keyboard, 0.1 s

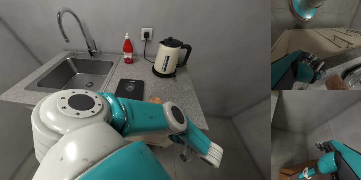R 390 125 -51, 0 100 1, 84 0 54, 63, tips 10 -8 81, 14 69 82, 3 70 83, -8 70 80, -19 69 68. L 139 444 132, -71 0 71, -3 -100 -3, 21, tips 10 -17 82, 14 -46 83, 2 -49 83, -9 -48 80, -18 -49 72. Head 54 49. Camera 443, 0 76 65, 100 0 0

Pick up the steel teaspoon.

L> a2 w2 z3
